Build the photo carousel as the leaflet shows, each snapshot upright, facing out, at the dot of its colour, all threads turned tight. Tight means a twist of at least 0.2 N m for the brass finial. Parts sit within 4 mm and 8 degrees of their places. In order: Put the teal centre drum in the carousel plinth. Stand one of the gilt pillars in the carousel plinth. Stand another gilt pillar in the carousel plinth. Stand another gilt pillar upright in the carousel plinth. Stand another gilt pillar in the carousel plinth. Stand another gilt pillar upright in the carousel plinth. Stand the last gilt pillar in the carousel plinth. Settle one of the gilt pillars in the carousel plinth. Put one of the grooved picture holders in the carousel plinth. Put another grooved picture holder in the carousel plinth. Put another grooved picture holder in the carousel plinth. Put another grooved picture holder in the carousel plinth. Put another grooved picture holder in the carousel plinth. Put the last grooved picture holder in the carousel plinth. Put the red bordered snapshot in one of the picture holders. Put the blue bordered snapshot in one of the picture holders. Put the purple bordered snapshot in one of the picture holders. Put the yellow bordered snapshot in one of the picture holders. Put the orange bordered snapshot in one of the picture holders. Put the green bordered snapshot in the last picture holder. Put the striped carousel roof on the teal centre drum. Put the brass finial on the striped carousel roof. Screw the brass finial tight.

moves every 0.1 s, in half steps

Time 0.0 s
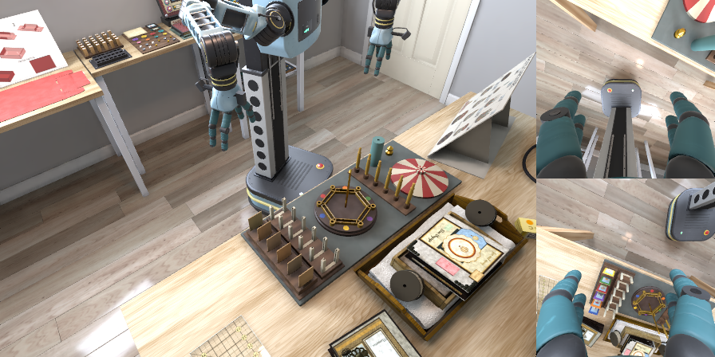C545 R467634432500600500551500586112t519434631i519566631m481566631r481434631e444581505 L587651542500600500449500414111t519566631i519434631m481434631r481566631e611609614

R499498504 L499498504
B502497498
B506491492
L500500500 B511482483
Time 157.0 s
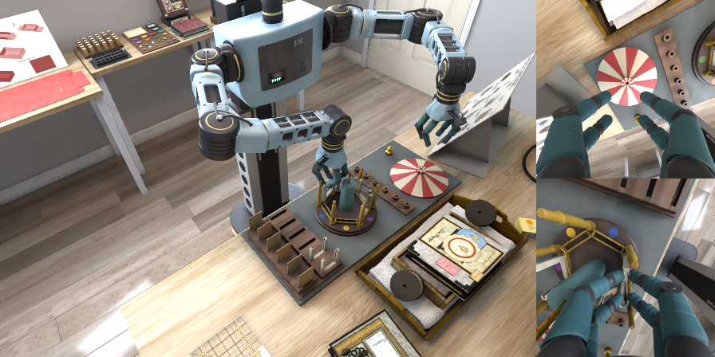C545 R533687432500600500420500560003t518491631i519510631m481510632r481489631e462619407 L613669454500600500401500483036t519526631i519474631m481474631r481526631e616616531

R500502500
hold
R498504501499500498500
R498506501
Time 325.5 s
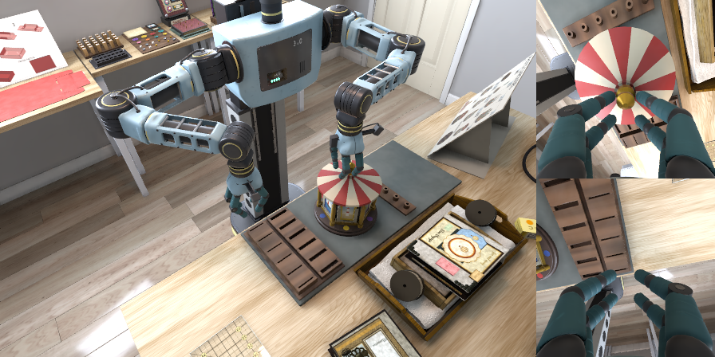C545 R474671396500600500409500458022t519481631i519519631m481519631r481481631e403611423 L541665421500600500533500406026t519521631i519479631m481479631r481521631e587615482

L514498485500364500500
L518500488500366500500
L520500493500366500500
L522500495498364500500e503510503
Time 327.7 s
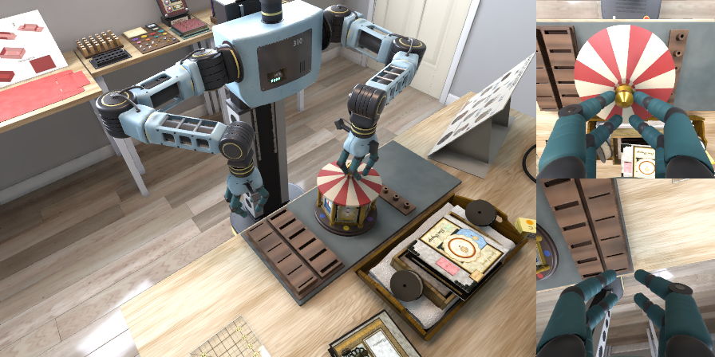C545 R474671396500600500409500458022t519481631i519519631m481519631r481481631e403610423 L548665419500600501582500558021t518517631i519479631m481489631r481512631e588617483

Lm500505500r500495500
Lm500505500r500495500
Lm500504500r500495500
Lt501494498i500510497m500508496r500493496
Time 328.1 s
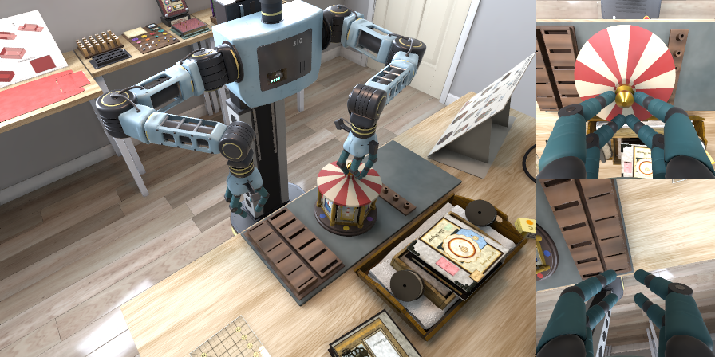C545 R474671396500600500409500458022t519481631i519519631m481519631r481481631e403610423 L548665419500600500582500558021t518517631i519479631m481493632r481507632e588617483

L498500501500514500500
L494502499500540500500t500493498i500510497m500508496r500493496
L490504498500574500500
L484504498500606500500r500492497
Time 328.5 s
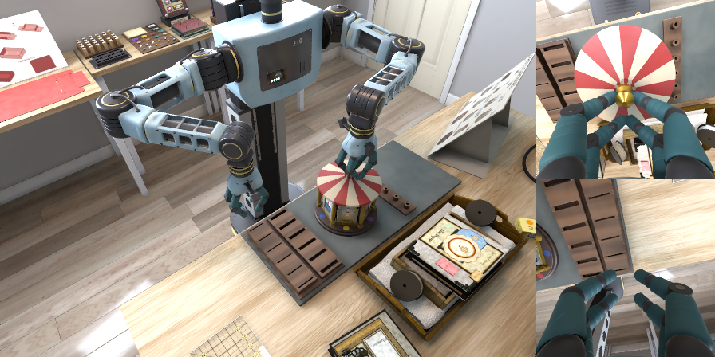C545 R474671396500600500409500458022t519481631i519519631m481519631r481481631e403610423 L547665418500600501594500534015t518514630i519483630m481495631r481507630e588617483

L480504499500626500500
L479504503500636500500r500493497
L479504509500638502500
L480502513500638502500
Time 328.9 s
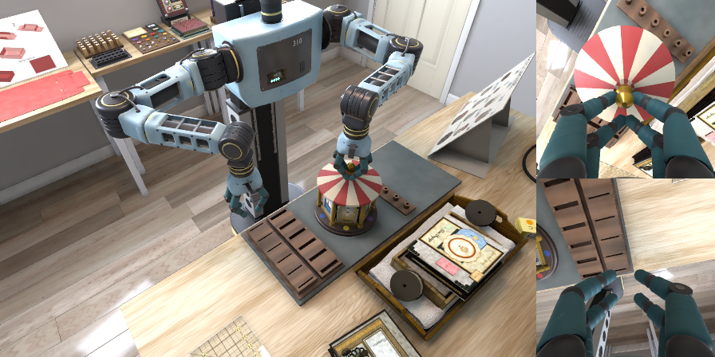C545 R474671396500600500409500458022t519481631i519519631m481519631r481481631e403610423 L543665418500600501591500458014t518514630i519483630m481494631r481506630e586616481

L483504518500638502500
L484504521498638500500
L490504524500638500500
L493504527500640500500
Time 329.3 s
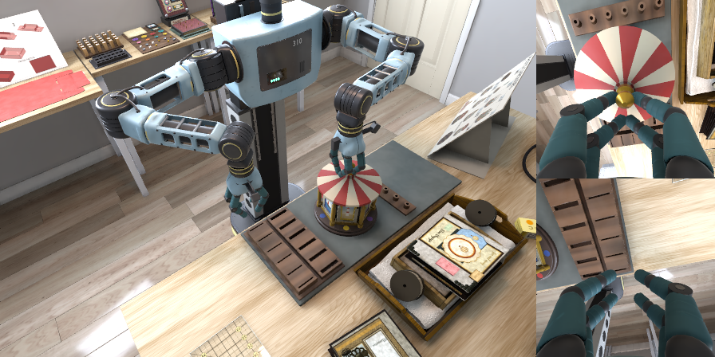C545 R474671396500600500409500458022t519481631i519519631m481519631r481481631e403610423 L541665421501600500532500405014t518514630i519484630m481494631r481506630e586615482

L499504529502640500500
L503504528500640502500
L510504527501638502500
L512504526502638500500
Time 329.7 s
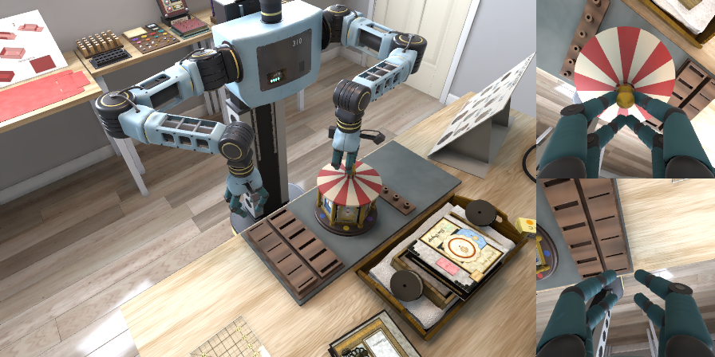C545 R474671396500600500409500458022t519481631i519519631m481519631r481481631e403610423 L541665424500600500453500412014t518515631i519484630m481494631r481506630e589615484

L517504523502638500500
L520504519502638500500i500505499
L523504514502638500500t500494498i500506498m500508496r500492496
L526504511502638500500t500493498i500507498m500510496r500491496
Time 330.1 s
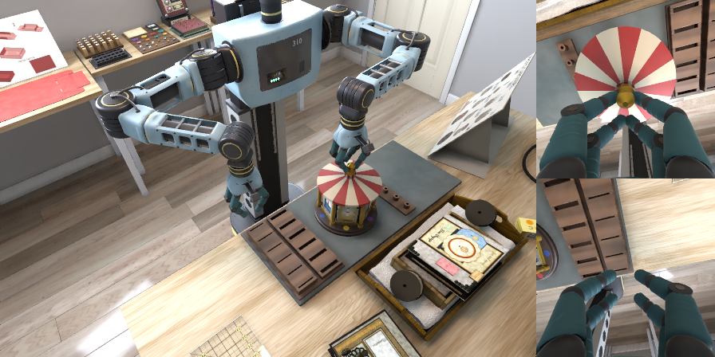C545 R474671396500600500409500458022t519481631i519519631m481519631r481481631e403610423 L544665427500600500404500473014t518515630i519484630m481494631r481506630e592615486

L527504507500638500500t500492497i500509497m500511495r500490495
L527504501500638500500t500491497i501510497m500512494r500488495
L526504496500638500500i501511496m500513493r500487494
L523504491502638499500t500490496i501512495m500514492r500486493
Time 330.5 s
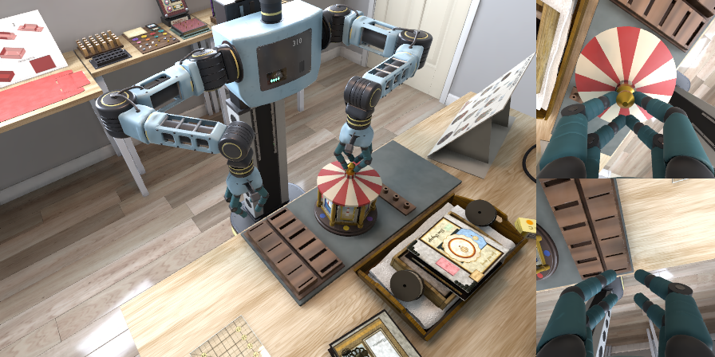C545 R474671396500600500409500458022t519481631i519519631m481519631r481481631e403610423 L547665427500600499410500543013t519514630i519484630m481495631r481506630e594614488

L519504488502628499500t500489496i501514495m500515492r500485492
L516504487502612499500i501515494m500516491r500484491
L511504490500582500500t500488495i501516494m500517490r500482490
L507504496500546500500t500490497i501512496m500514493r500486493
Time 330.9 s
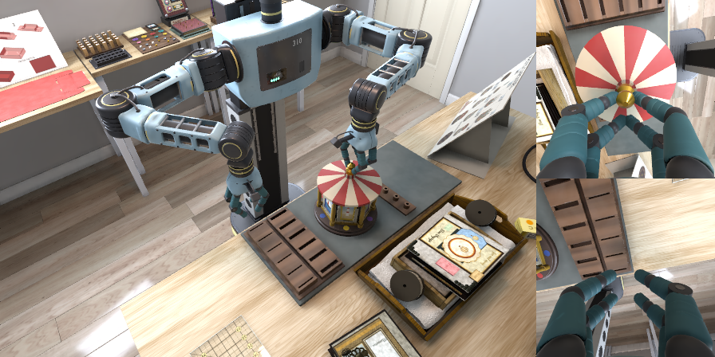C545 R474671396500600500409500458022t519481631i519519631m481519631r481481631e403610423 L549665425500600500456500590013t519514630i519485630m481495630r481506630e594614487

Lt500489496i501513495m500515492r500485492
Lt500488495i501515494m500517490r500483491
Li501516493m500518490r500482490
Lt499487495i501517493m500519489r500481490
Lt499490496i501514495m500515492r500485492
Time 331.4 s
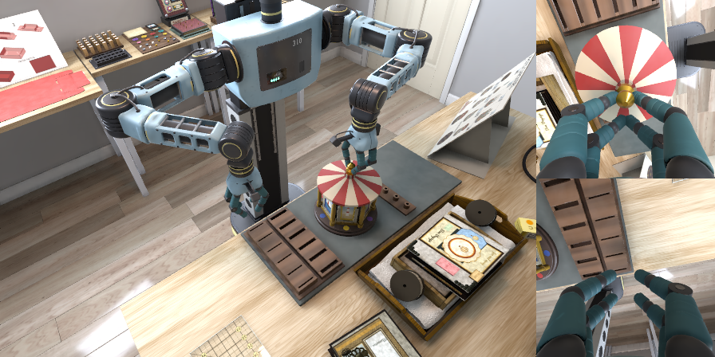C545 R474671396500600500409500458022t519481631i519519631m481519631r481481631e403610423 L550665424499600500464500593012t519514630i519485630m481495630r481506630e594614487

Lt500497499i500505499m500505498r500495498
Lt500501500i500499500m500499500r500501500
Lt500503500i500497500m500497500r500503500
Lt500505500i500495500m500495500r500505500
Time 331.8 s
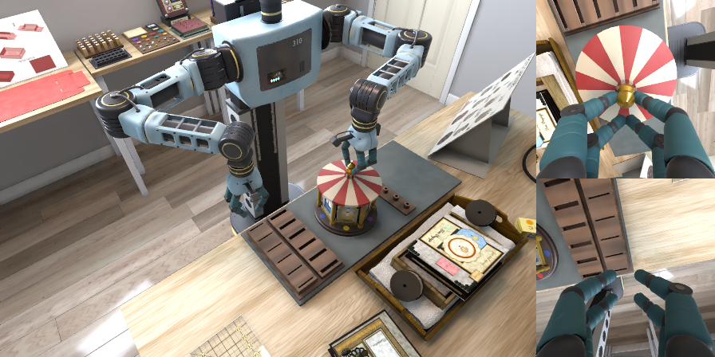C545 R474671396500600500409500458022t519481631i519519631m481519631r481481631e403610423 L550665424499600500464500593015t519516630i519484630m481493631r481508631e594614487

Lt500514501i500485501m500481500r500518500
Lt500516501i500482501
Lt500513500i500488500m500485500r500514500
L499498504t500501500i500499500r500507500
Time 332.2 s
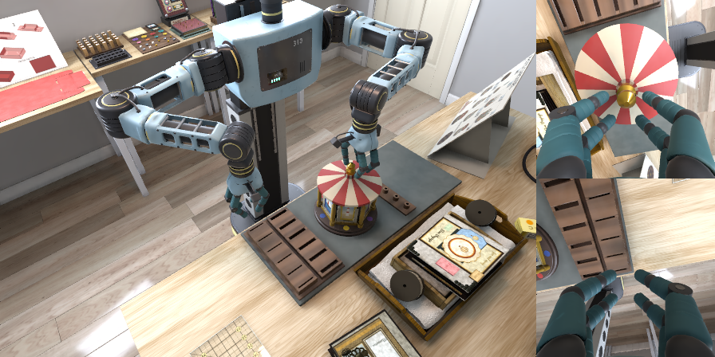C545 R474671396500600500409500458022t519481631i519519631m481519631r481481631e403611423 L550666424500600500463500593045t519531631i519469631m481477631r481523631e594614487

Lt500496500i500504500
Li500505500
hold
hold
hold
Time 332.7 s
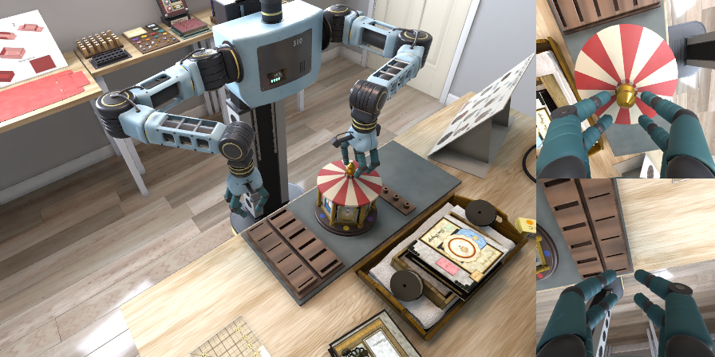C545 R474671396500600500409500458022t519481631i519519631m481519631r481481631e403610423 L550665424500600500463500593037t519527631i519473631m481474631r481526631e594614487

hold
L500496502
hold
L499496504500496500500
L498498508500476500500
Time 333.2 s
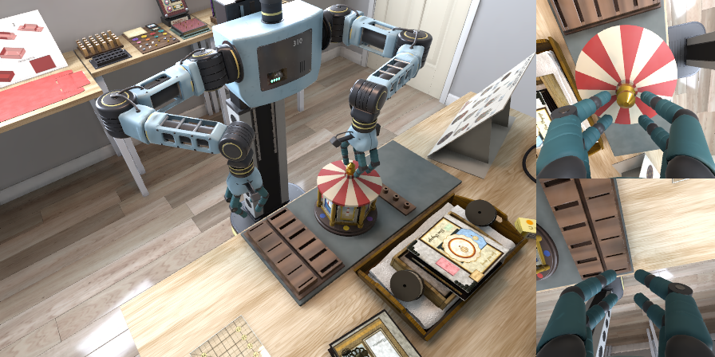C545 R474671396500600500409500458022t519481631i519519631m481519631r481481631e403610423 L550665424500600500462500593037t519527631i519473631m481474631r481526631e593614487

L495500511500448500500
L492502515500414500500
L487502517500390500500
L485502517498376500500
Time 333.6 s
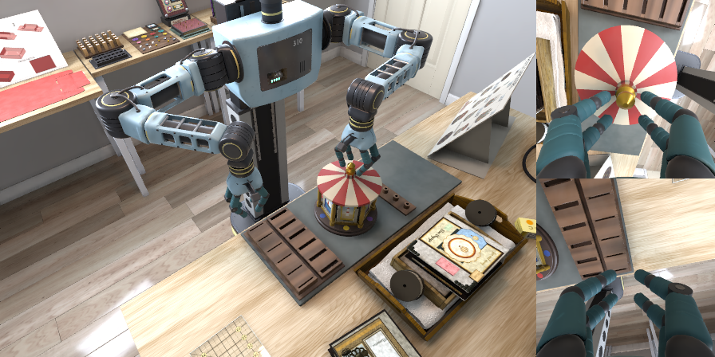C545 R474671396500600500409500458022t519481631i519519631m481519631r481481631e403610423 L548665426500600500422500563037t519527631i519473631m481474631r481526631e594614488

L482502514498372500500
L481502510500370500500
L478502505500370500500
L479504501500370500500
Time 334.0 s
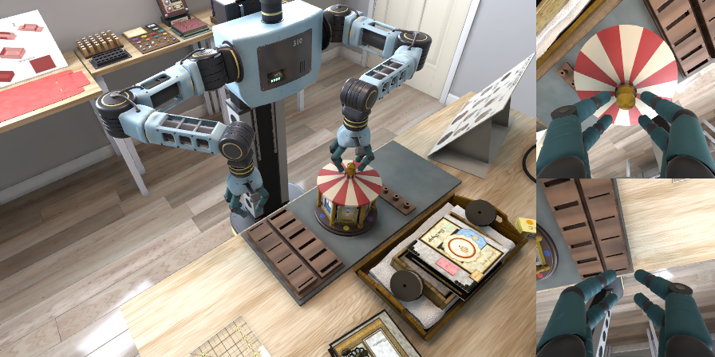C545 R474671396500600500409500458022t519481631i519519631m481519631r481481631e403610423 L545666427500600500400500501037t519527631i519473631m481474631r481526631e593615487

L480504497500372500500
L485502494500386500500
L489502495498408500500
L493500496498442500500
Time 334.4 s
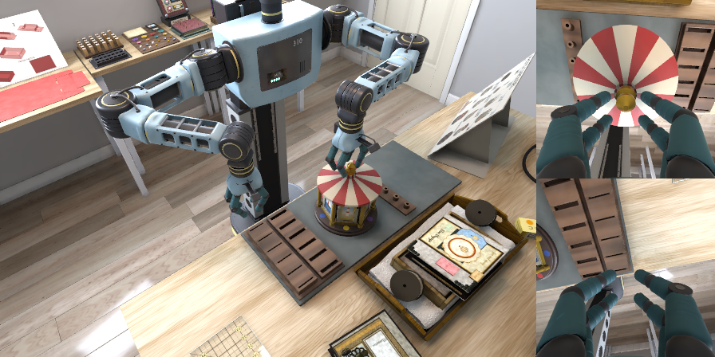C545 R474671396500600500409500458022t519481631i519519631m481519631r481481631e403610423 L542666426500600500425500434037t519527631i519473631m481474631r481526631e591615485

hold
L500498502500490500500
hold
hold
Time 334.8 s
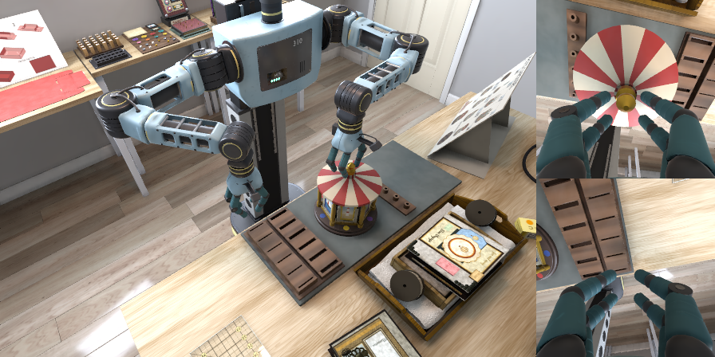C545 R474671396500600500409500458022t519481631i519519631m481519631r481481631e403610423 L542666426500600500431500428037t519527631i519473631m481474631r481526631e590616485

hold
Lt500496500i500504500m500505500r500495500
hold
Lt500496500i500504500
Lt500496500i500504500m500505500r500496500
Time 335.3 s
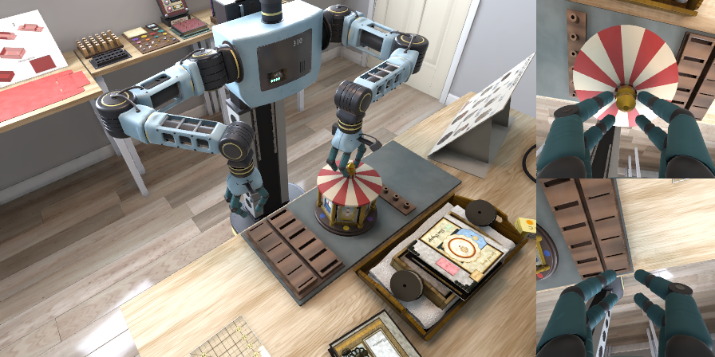C545 R474671396500600500409500458022t519481631i519519631m481519631r481481631e403610423 L542666426500600500431500428029t519523631i519477631m481478631r481522631e590616485

Lt500496500i500504500m500505500r500496500
Lt500496500i500504500m500505500r500496500
Lt500496500i500504500m500505500r500496500
Lt500501500i500504500m500505500r500496500
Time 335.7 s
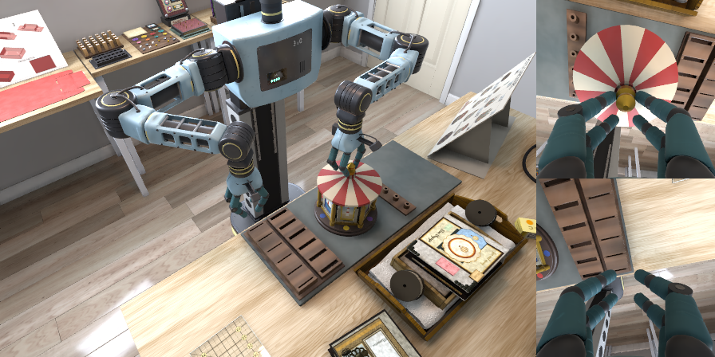C545 R474671396500600500409500458022t519481631i519519631m481519631r481481631e403610423 L542666426500600500431500428023t519519631i519480631m481484631r481517631e590616485

Li500499500m500505500r500496500
Lm500505500r500496500
Lm500505500r500496500
Lm500505500r500496500
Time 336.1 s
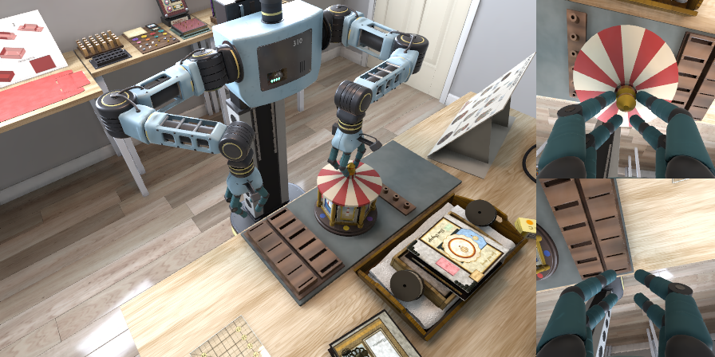C545 R474671396500600500409500458022t519481631i519519631m481519631r481481631e403610423 L542666426500600500431500428025t519521631i519479631m481489631r481513631e590616485

Lm500505500r500496500
Lm500505500r500501500
Lm500503500r500501500
Lt500488496i500518494m500515492r500484492
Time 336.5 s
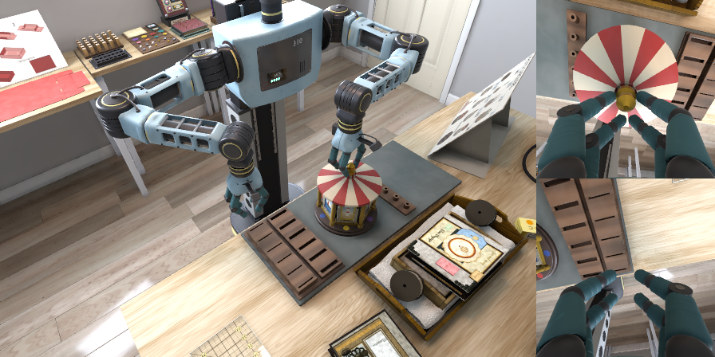C545 R474671396500600500409500458022t519481631i519519631m481519631r481481631e403610423 L542666426500600500431500428025t519521631i519479631m481494631r481512631e590616485

Lt500496500i500504500m500502500r500496500
Lt500501501i500498501
Lr500498502
Lr500496500
Lt500498499i500503499m500502499
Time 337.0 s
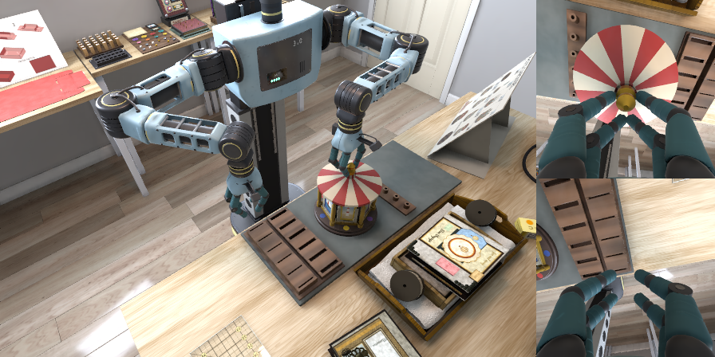C545 R474671396500600500409500458022t519481631i519519631m481519631r481481631e403610423 L542666426500600500431500428025t519521632i519480631m481494632r481508632e590615485

Lt500485495i500522492m500520489r500481490
Lt500474488i500537480m500534475r500467476
Lt500470483i500543471m500540465r500461466
L501498504500508500500
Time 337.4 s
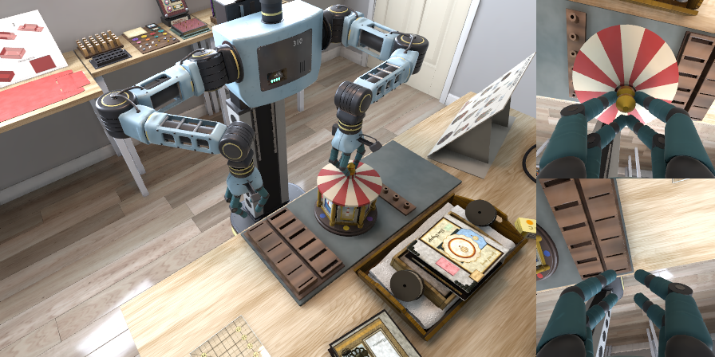C545 R474671396500600500409500458022t519481631i519519631m481519631r481481631e403611423 L542667426500600500430500428017t519517630i519483631m481497630r481506630e590616485

L502500507500520500500t500471484
L504500507500530500500
L504500507498536500500
L504498507498530501500
